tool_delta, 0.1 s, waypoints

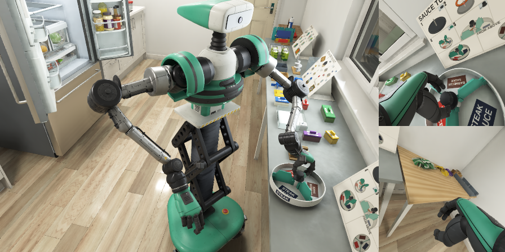R 37 807 537, 9 98 -15, 49 -18 -86, 29, tips 15 25 124, 23 69 125, 7 69 126, -10 40 66, -22 39 60. L 533 836 834, 0 100 0, -99 0 -12, 42, tips 15 -19 124, 24 -75 125, 6 -76 126, -10 -41 66, -21 -39 60. Base. Camera 943, 1 58 82, 100 -2 0

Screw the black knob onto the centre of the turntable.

R500500500 L500502504500498471499t500501500m500501500r500500500l500500499 B500500500
